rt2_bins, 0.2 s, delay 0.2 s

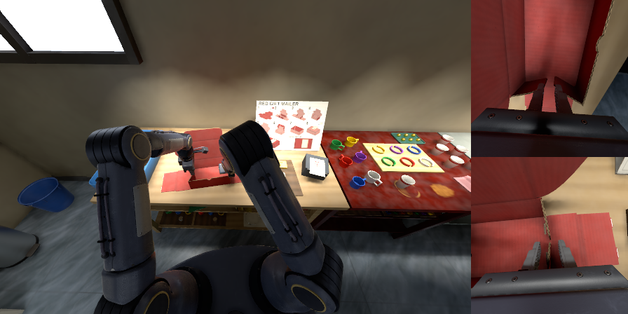R 557 -57 54, 50 0 -87, 1 -100 0, 32. L 568 138 74, 6 0 -100, -100 -1 -6, 20. Base. Head -9 49. Camera 49 -12 743, 65 -10 -75, -15 -99 0

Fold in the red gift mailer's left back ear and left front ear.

0 129 131 127 128 127 128 255 128 128 128 128 128 128 208 128 128 128 128 128
